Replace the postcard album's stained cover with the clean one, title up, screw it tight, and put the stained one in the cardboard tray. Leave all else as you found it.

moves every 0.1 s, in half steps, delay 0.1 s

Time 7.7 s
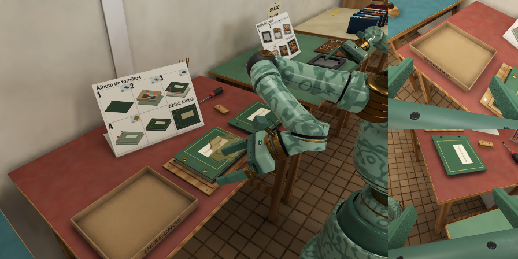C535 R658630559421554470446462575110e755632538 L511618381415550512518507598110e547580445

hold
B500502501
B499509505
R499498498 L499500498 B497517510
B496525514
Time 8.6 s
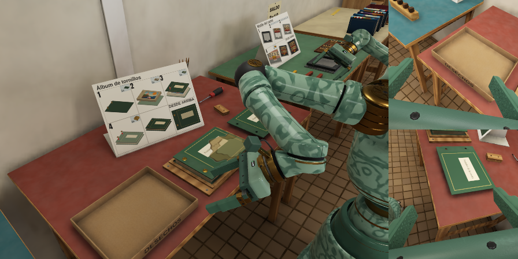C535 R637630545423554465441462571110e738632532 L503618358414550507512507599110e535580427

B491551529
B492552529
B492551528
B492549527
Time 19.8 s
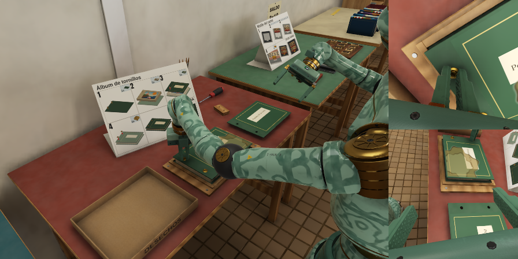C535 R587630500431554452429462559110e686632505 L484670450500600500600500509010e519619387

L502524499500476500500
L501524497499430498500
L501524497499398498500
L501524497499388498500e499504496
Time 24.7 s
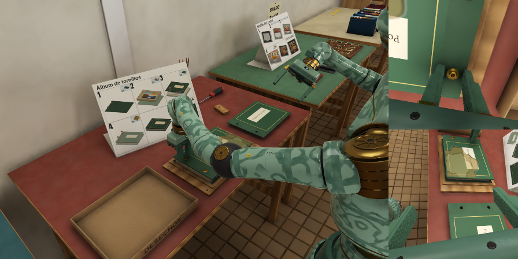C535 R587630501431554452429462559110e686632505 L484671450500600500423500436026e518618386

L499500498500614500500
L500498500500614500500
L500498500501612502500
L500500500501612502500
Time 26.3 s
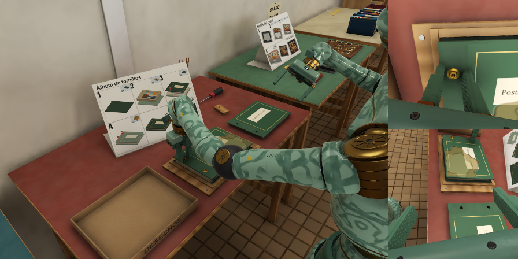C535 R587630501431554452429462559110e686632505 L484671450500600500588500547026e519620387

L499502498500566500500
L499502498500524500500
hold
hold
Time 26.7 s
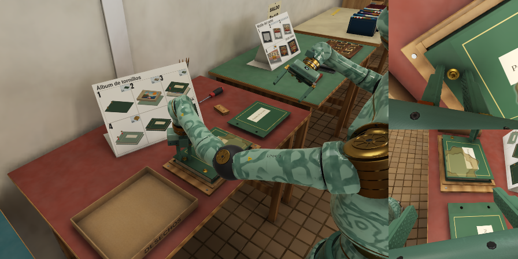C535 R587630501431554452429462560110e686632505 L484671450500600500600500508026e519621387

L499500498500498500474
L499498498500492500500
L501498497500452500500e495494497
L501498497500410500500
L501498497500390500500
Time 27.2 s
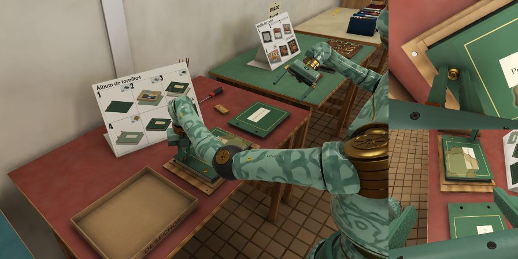C535 R587630501431554452429462560110e686632505 L484671450500600500597500522017e519620386

L500498500500388500500
L500498500499388498500
L500498500500386500500
L502498499500386500500
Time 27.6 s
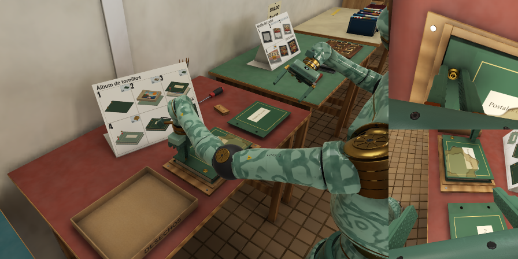C535 R587630501431554452429462559110e686632505 L484671450500600500550500587017e519620387

L502498499500388500500
L502500499500388500500
L502500499500388500500
L500500500500386500500
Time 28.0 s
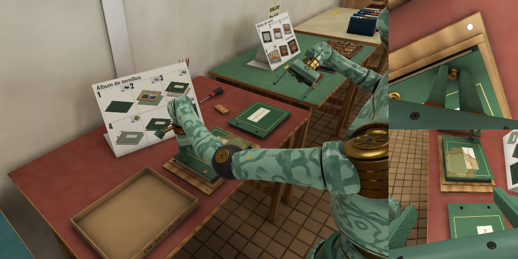C535 R586630501431554452429462559110e686632505 L484671450500600500469500595017e519620386

L500500500500386500500
L500500500500388500500e496492499
L500500500500388500500
L500500500499386498500
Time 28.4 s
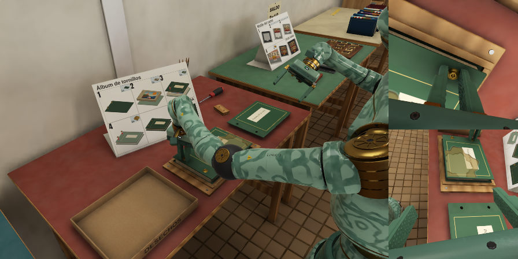C535 R587630501431554452429462559110e686632505 L484671450500600500409500541017e518619386

L500500500500386500500
L500500500500388500500
L500500500500388500500
L500500500500388500500
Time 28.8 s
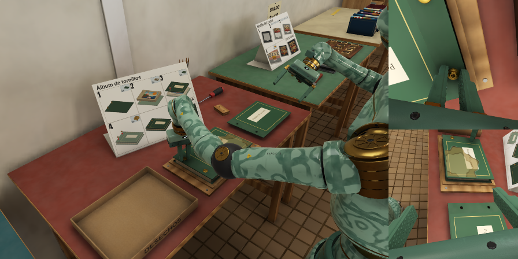C535 R587630501431554452429462559110e686632505 L484671450500600500409500459017e518618386

L500500500500388500500
L500500500500386500500
L500500500500386500500
L500500500500388500500
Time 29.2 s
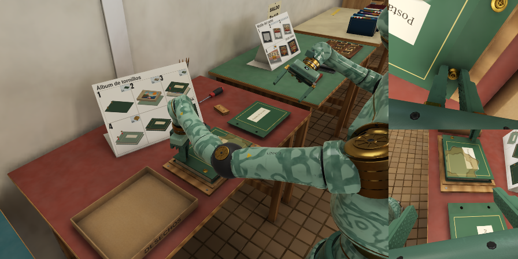C535 R587630501431554452429462559110e686632505 L484671450500600500469500405017e518618386

L500500500501388502500
L500500500498386501500e495494497
L500500500500394500500
L500500500500434500500
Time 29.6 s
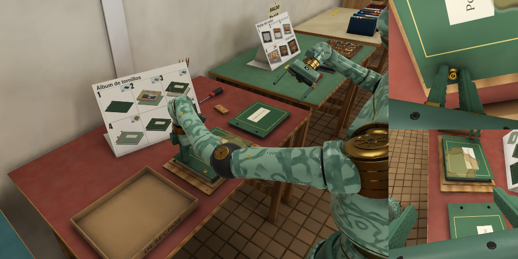C535 R587630501431554452429462560110e686632505 L484671450500600500550500414017e517618386

L500500500500476500500
hold
hold
L500500500500500500510
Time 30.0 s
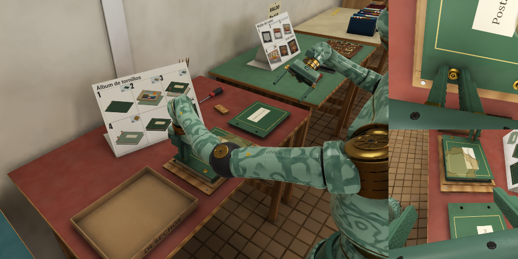C535 R587630501431554452429462559110e686632505 L484671450500600500573500432017e517617386

hold
hold
hold
L502498499500508500500
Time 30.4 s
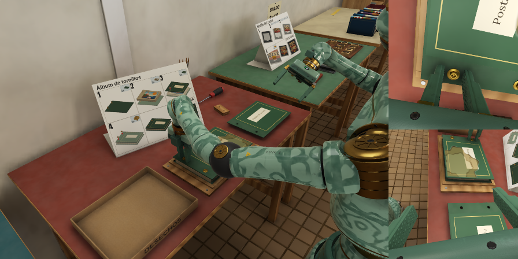C535 R587630501431554452429462559110e686632505 L484671450500600500573500432027e517617386

L502498499500548500500
L499498498500588500500
L499498498500608500500
L500498500500612500500
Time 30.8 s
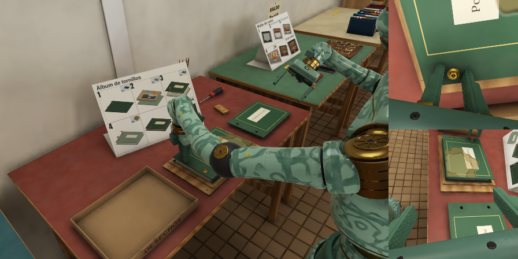C535 R587630501431554452429462559110e686632505 L484671450500600500538500407027e517618386

L502500499502614499500
L502500499502614499500
L499500498500612500500
L500500500500612500500
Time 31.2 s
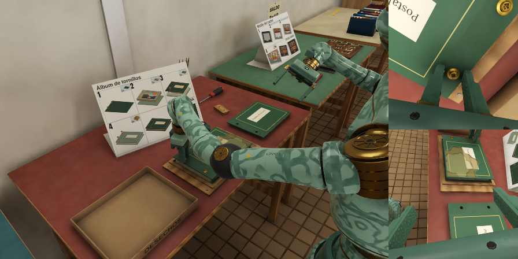C535 R587630501431554452429462559110e686632505 L484671450500600500456500410027e518618386

L502500499500612500500
L499498498501614502500
L499498498501614502500
L499498498500612500500
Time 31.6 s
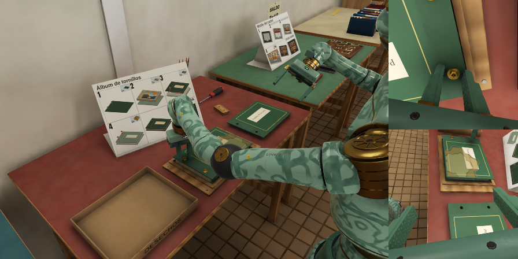C535 R587630501431554452429462559110e686632505 L484671450500600500404500473027e518619386

L502498499500612500500
L500498500500612500500
L500500500500612500500
L500500500500614500500
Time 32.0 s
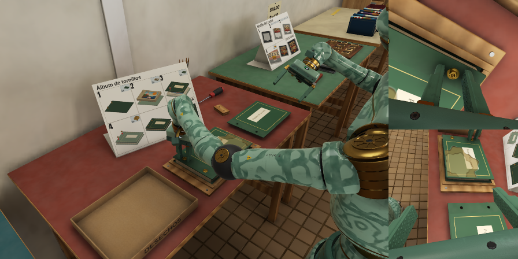C535 R587630501431554452429462559110e686632505 L484671450500600500415500553027e518620386

L502500499500614500500e499496498
L502498499502612499500
L499498498502612499500
L499500498500612500500
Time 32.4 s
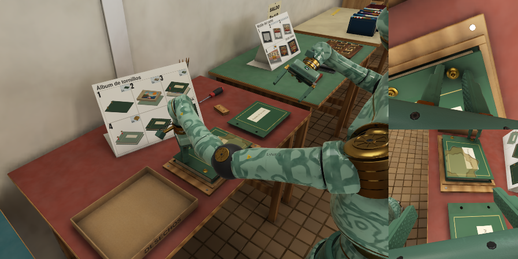C535 R587630501431554452429462559110e686632505 L484671450500600500482500598027e518619386

L500500500500612500500
L500498500500614500500
L502498499502614499500
L502500499502612499500
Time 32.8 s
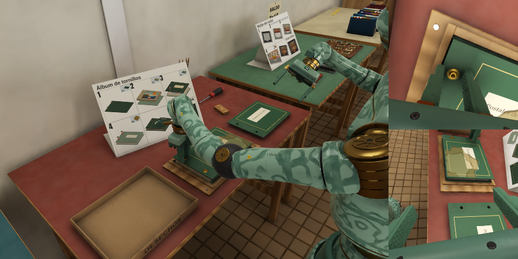C535 R587630501431554452429462560110e686632505 L484670450500600499562500579027e519620387

L499500498501612502500
L500500500501606502500
L502498499500566500500
L502498499500524500500
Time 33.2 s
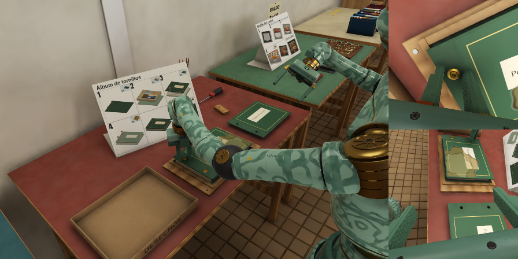C535 R587630501431554452429462559110e686632505 L484671450500600500599500513027e519620387

hold
hold
L500500500500500500474
hold
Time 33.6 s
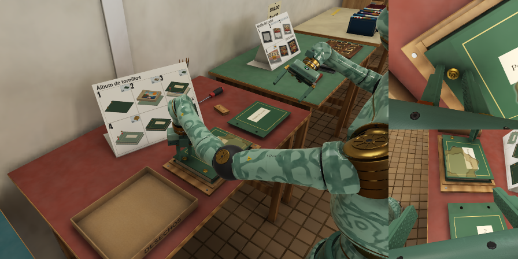C535 R587630501431554452429462559110e686632505 L484671450500600500600500509027e519620387

hold
hold
L500498500500492500500
L500498500500452500500
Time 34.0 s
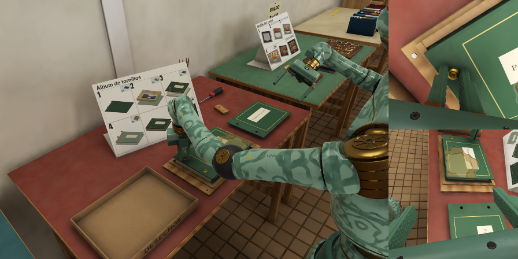C535 R587630501431554452429462559110e686632505 L484671450500600500600500509017e519620387

L500498500500412500500
L500498500500392500500
L500498500500388500500
L500498500500386500500e497494497
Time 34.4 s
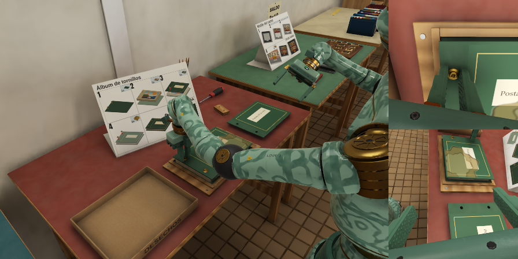C535 R587630501431554452429462559110e686632505 L484671450500600500574500567017e519620387

L500498500500386500500
L500498500500388500500
L500498500500388500500
L502498499500386500500
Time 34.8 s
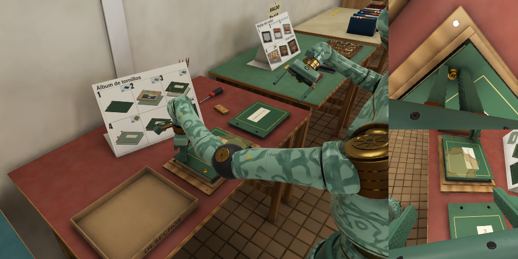C535 R587630501431554452429462559110e686632505 L484671450500600500500500600017e519619387

L502498499498386501500
L502498499498388501500
L502498499500388500500
L502498499500388500500
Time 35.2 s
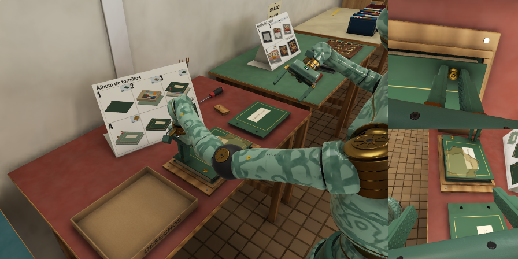C535 R587630501431554452429462559110e686632505 L484671450500600500426500567017e519620386

L502500499500388500500
L500500500500386500500
L500500500500386500500e495492497
L500500500500388500500
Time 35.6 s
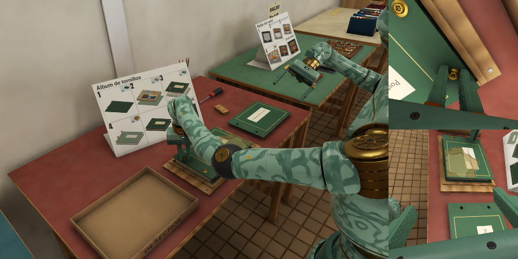C535 R587630501431554452429462559110e686632505 L484671450500600500401500489017e518619386

L500500500500388500500
L500500500500386500500
L500500500500386500500
L500500500500388500500
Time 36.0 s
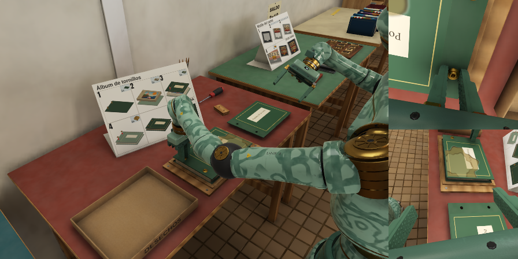C535 R587630501431554452429462559110e686632505 L484671450500600500442500419017e518618386

L500500500500388500500
L500500500500388500500
L502500499500386500500
L502500499498386501500
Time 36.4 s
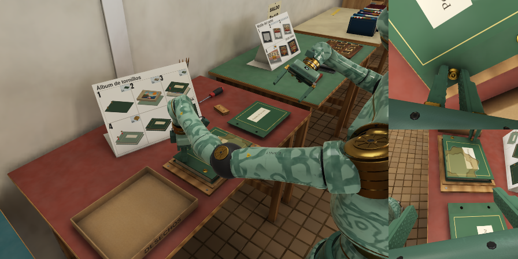C535 R587630501431554452429462559110e686632505 L484671450500600500521500402017e517618386

L502500499498396501500
L502500499500434500500
hold
hold
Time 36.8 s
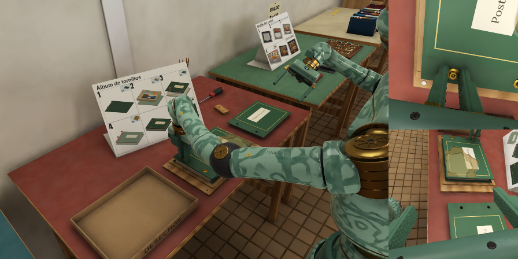C535 R587630501431554452429462559110e686632505 L484671450500600500573500432017e517618386

L502500499500500500500
hold
hold
L500500500500500500510
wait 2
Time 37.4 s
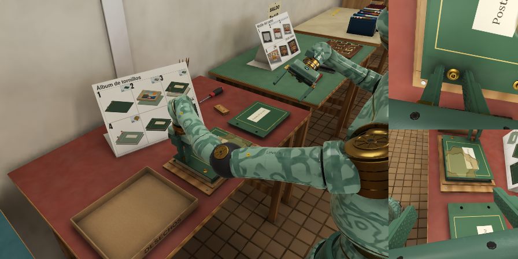C535 R587630501431554452429462559110e686632505 L484671450500600500573500432027e517618386

hold
L501498497500508500500
L501498497500546500500
L500498500500588500500
L500498500500610500500
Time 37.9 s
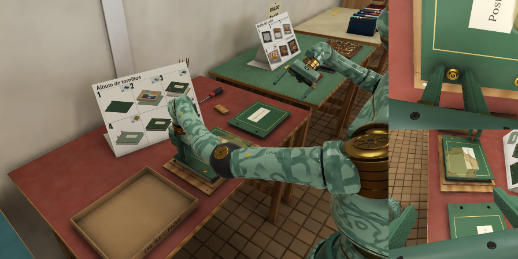C535 R587630501431554452429462559110e686632505 L484671450500600500563500423027e517618385

L502500499500614500500
L502500499500612500500
L500498500500612500500
L499498498500612500500
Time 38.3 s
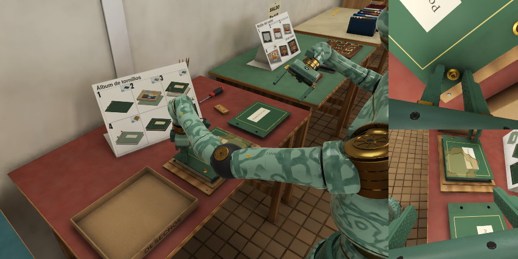C535 R587630501431554452429462559110e686632505 L484671450500600500486500401027e518619386

L499500498500612500500
L499500498500614500500
L502498499500614500500
L502498499500612500500
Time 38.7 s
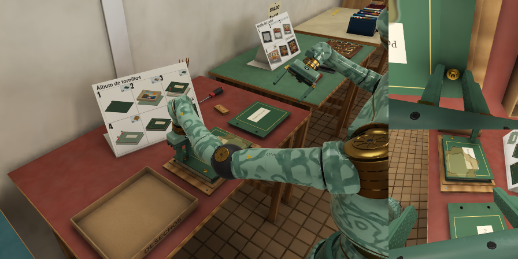C535 R587630501431554452429462559110e686632505 L484671450500600500417500444027e518619386

L500498500500612500500
L500500500500612500500
L500500500500612500500
L499500498500614500500e497496497
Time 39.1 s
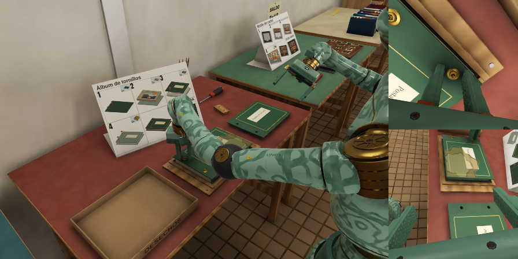C535 R587630501431554452429462559110e686632505 L484671450500600500403500524027e519620386

L501498497500614500500
L500498500502612499500
L500498500502612499500
L500498500500612500500
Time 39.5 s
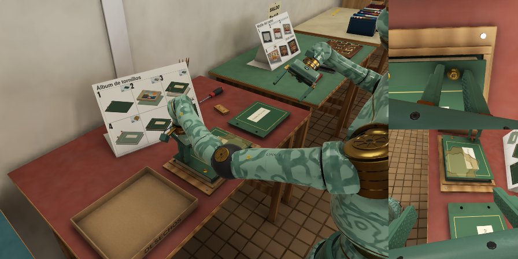C535 R587630501431554452429462559110e686632505 L484671450500600500453500588027e518619386

L502498499501612502500
L502500499502614499500
L499500498500614500500
L499500498500612500500
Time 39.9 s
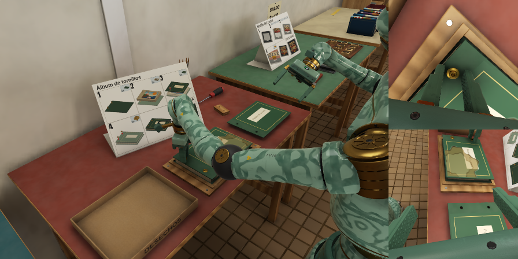C535 R587630501431554452429462559110e686632505 L484671450500600500534500594027e519620386

L500498500500612500500
L502498499502612499500
L502498499502606499500
L500500500500568500500
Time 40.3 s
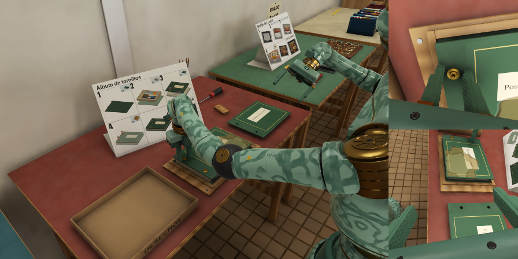C535 R587630501431554452429462560110e686632505 L484670450500600500593500538027e519620387

L500500500
hold
hold
L502498499500500500474
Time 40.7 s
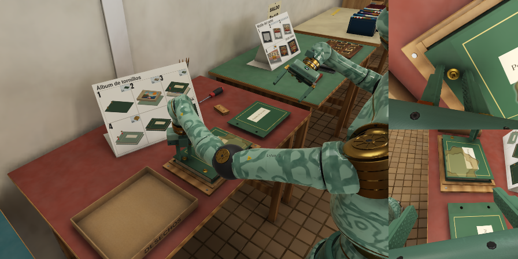C535 R587630501431554452429462560110e686632505 L484671450500600499600500509027e519620387

hold
hold
hold
L500498500502492499500
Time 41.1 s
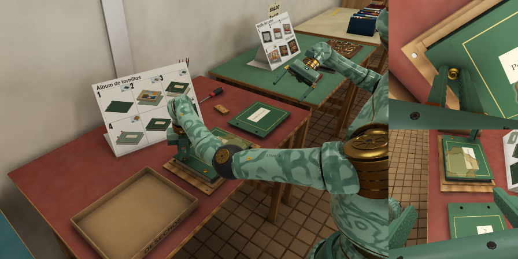C535 R586630501431554452429462559110e686632505 L484671450500600499600500509016e519620387

L500498500500454500500
L500498500501412502500
L500500500501390502500
L500500500500386500500
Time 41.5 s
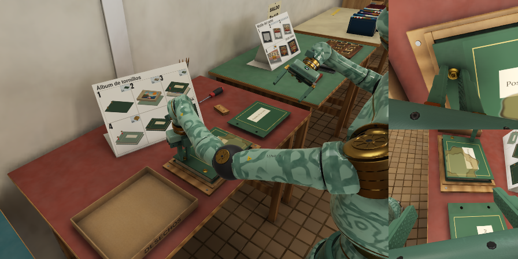C535 R587630501431554452429462559110e686632505 L484671450500600500587500550016e519620387

L500500500500388500500e497492499
L500500500498388501500
L500500500500386500500
L500500500500386500500
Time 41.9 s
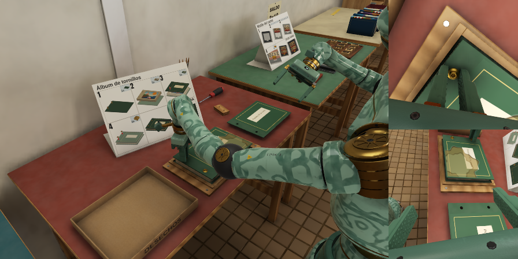C535 R587630501431554452429462559110e686632505 L484670450500600500521500598016e519619387

L499500498498388501500
L499500498498388501500
L499500498500388500500
L499500498500388500500
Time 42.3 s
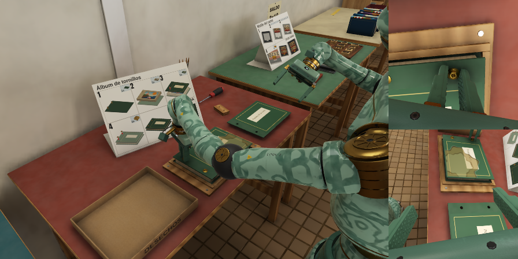C535 R587630501431554452429462560110e686632505 L484670450500600500441500581016e519619386

L501500497500386500500
L502500499498386501500
L502500499499388498500
L502500499500388500500
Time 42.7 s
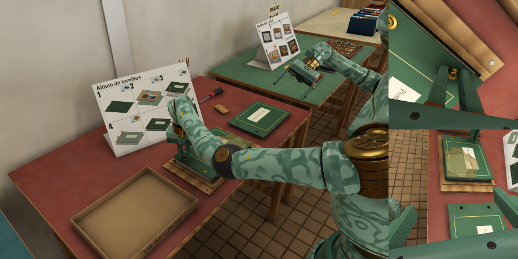C535 R587630501431554452429462560110e686632505 L484670450500600500401500510016e518619386

L501500497500386500500e495494497
L501500497499388498500
L501500497499388498500
L502500499500386500500
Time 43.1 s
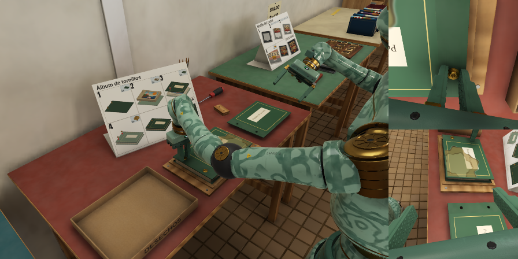C535 R587630501431554452429462560110e686632505 L484670450500600500426500433016e518618386

L502500499500386500500
L502500499500388500500
L502500499500388500500
L502500499500388500500
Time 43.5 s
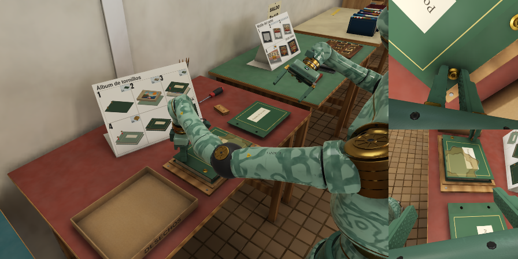C535 R587630501431554452429462559110e686632505 L484670450500600500500500400016e518618386

L502500499500386500500
L502500499500394500500
L502500499500434500500
L502500499500476500500
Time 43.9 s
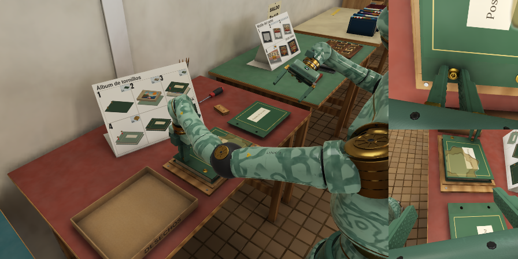C535 R587630501431554452429462559110e686632505 L484670450500600500570500429016e518618386

hold
hold
L502500499500500500510
hold
hold
